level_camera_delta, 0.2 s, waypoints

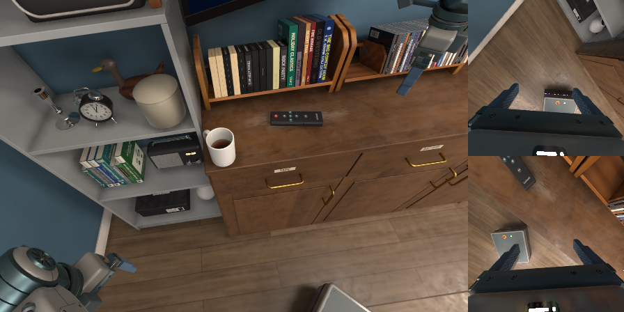R 400 366 461, 0 100 0, 61 0 79, 110. L -294 501 21, 0 100 0, 61 0 79, 110. Camera 577, -6 83 56, 100 8 0

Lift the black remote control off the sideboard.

R500500500500500500472 L500500500500500500460
